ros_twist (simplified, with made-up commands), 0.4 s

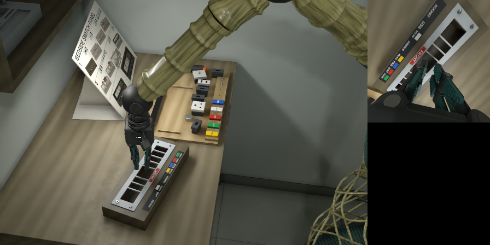R 812 -305 873, 1 0 -100, 94 -34 1, 18. Base. Camera 1052 649 1868, -28 -70 -65, -93 36 0

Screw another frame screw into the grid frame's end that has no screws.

twist: {linear: {x: -0.210, y: -0.176, z: -0.001}, angular: {x: 0.00, y: -0.01, z: 0.40}}
gripper: {position: 0.018}
cmd_vel: {linear: {x: 0.000, y: 0.000}, angular: {z: 0.000}}
